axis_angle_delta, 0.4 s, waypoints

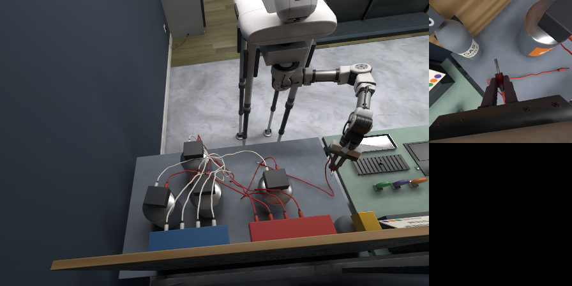R 754 122 1034, 35 -23 -91, -53 -85 1, 15. Base. Camera 1117 -375 1910, -54 -3 -84, 8 99 -9

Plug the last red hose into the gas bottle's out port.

position: 10.4 2.9 1.9; rotation: 0.07 0.19 0.98 29.7; gripper: 0.0
base: 0.0 0.0 0.0
